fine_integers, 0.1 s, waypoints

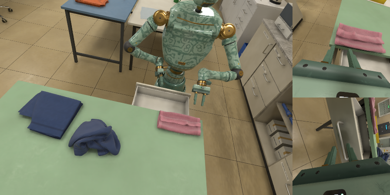R 248 -117 735, 81 32 -49, 52 -2 85, 32. L 522 133 884, 81 0 -58, -1 -100 -2, 40. Base. Camera 1368 -222 1756, -68 0 -74, -15 98 14
24841,-11683,73475,15229,18009,12172,3176,52192,13333,88418,-27843,259,-14358,4027,0,0,0

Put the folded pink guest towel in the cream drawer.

25014,-12511,76468,18256,17430,11599,3176,52258,13344,88345,-27793,275,-14382,4027,25,2,0
